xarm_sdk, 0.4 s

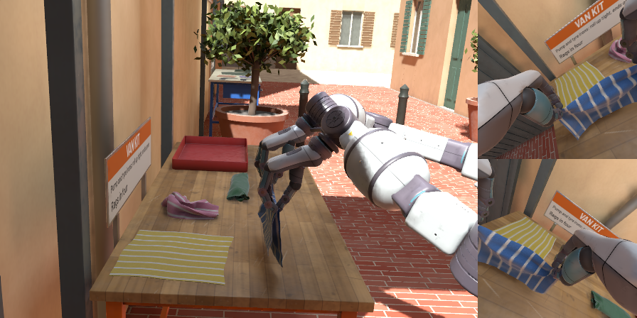R 855 -154 1042, 12 0 -99, 99 1 12, 0, tips 22 51 152, 30 69 154, 6 66 153. L 855 78 1043, 12 1 -99, -99 0 -12, 0, tips 22 -52 152, 30 -70 155, 6 -66 153. Base. Camera 963 1219 1459, -1 -97 -26, -100 -1 4
right.set_servo_cartesian([855.4, -154.1, 1042.4, 173.1, 0.0, 90.4])
right.set_gripper_position(0)
right.move_thumb(22.2, 51.0, 151.9)
right.move_index(30.1, 69.3, 154.3)
right.move_middle(5.8, 65.9, 152.6)
left.set_servo_cartesian([854.7, 77.5, 1043.5, -173.0, 0.4, -90.1])
left.set_gripper_position(0)
left.move_thumb(21.8, -51.7, 151.7)
left.move_index(29.7, -70.0, 154.6)
left.move_middle(5.9, -65.7, 152.7)
base.move(0.0, 0.0, 0.0)

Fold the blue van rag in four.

right.set_servo_cartesian([815.1, -155.9, 1041.4, 168.7, 0.2, 90.4])
right.move_thumb(23.1, 63.8, 146.9)
right.move_index(29.8, 58.2, 150.1)
right.move_middle(5.9, 64.1, 151.7)
left.set_servo_cartesian([815.2, 79.5, 1042.2, -168.0, 0.5, -90.0])
left.set_gripper_position(2)
left.move_thumb(23.1, -64.3, 147.2)
left.move_index(29.6, -58.0, 150.6)
left.move_middle(6.1, -63.9, 152.0)
base.move(0.0, -0.2, 0.0)
